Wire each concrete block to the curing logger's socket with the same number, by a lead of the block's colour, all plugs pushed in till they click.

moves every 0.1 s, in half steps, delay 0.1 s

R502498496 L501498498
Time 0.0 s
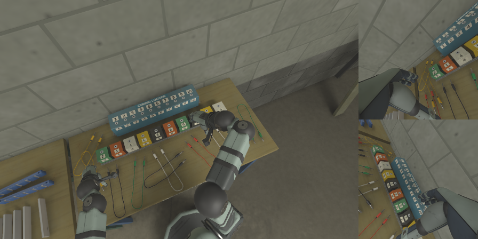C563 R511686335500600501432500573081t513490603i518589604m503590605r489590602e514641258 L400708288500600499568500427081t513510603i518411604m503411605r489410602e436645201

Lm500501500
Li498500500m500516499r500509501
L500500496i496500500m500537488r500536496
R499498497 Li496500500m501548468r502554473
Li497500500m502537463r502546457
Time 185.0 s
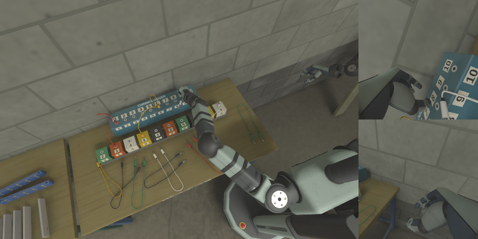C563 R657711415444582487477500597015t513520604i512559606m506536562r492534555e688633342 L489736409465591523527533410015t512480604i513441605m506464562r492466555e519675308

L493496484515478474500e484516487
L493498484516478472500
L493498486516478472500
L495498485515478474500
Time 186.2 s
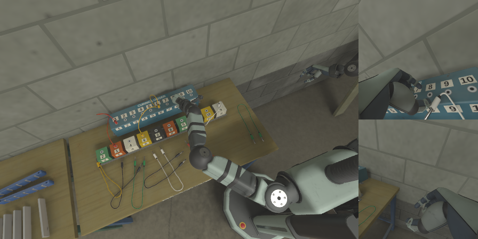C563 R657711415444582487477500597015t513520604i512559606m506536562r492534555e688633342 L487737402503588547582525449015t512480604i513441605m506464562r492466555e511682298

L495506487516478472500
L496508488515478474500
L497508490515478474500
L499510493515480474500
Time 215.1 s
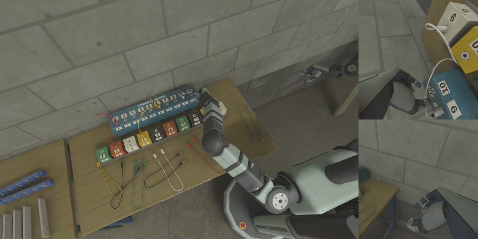C563 R657711415444582487477500597015t513520604i512559606m506536562r492534555e688634342 L517738405444577529447493416016t513480604i513438605m505463562r492466556e524665308

L571502469472514478500
L573506469473514476500
L573508469473514476500
L571510469470514477500
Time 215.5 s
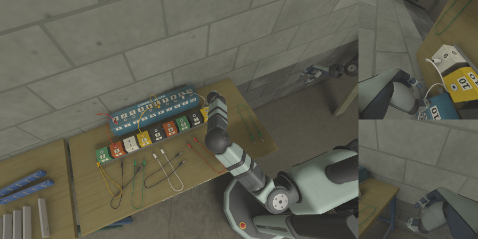C563 R657711415444582487477500597015t513520604i512559606m506536562r492534555e688634342 L533739399460590517437486424015t513480604i513441605m505463562r492466556e526662309

L569510468470514477500
L571512469472516478500e511514522
L569516470472514478500
L569518470472514478500
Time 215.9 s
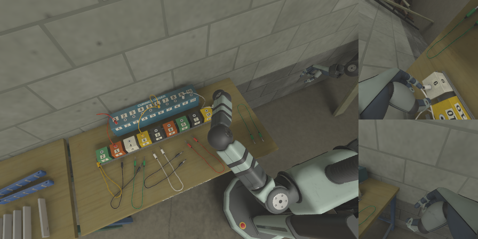C563 R657711415444582487477500597015t513520604i512559606m506536562r492534555e688634342 L549742392476597500427482434015t513480604i513441605m505463562r492466556e529664313

L569518470472514478500
L569520470473514476500
L570522472473514476500
L566526471472514478500
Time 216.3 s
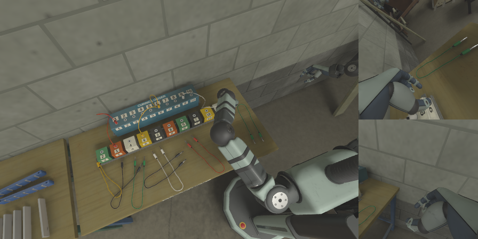C563 R657711415444582487477500597015t513520604i512559606m506536562r492534555e688634342 L564747385492598482418483446015t513480604i513441605m505463562r492466556e532668318

L566528471472514478500
L566532471470514477500
L564536470470514477500
L562540471473514476500
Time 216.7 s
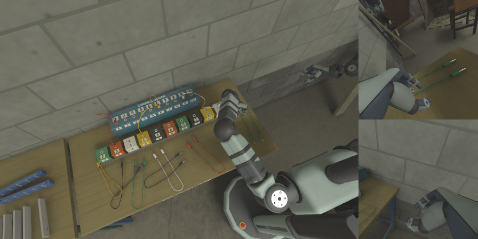C563 R657711415444582487477500597015t513520604i512559606m506536562r492534555e688633342 L579754379505592462410487458015t513480604i513441605m505463562r492466556e537676326

L559544472473514476500
L549550475472514478500
L541552478474514479500
L527548483478512480500
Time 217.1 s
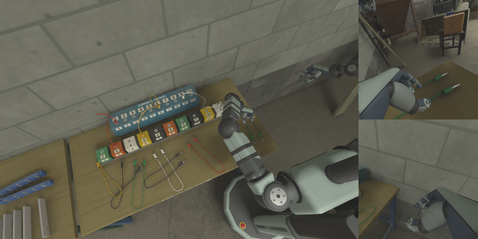C563 R657711415444582487477500597015t513520604i512559606m506536562r492534555e688633342 L591765373515579441405497470015t513480604i513441605m505463562r492466556e545690333

L513538488483510484500
L503522493489506491500
hold
hold
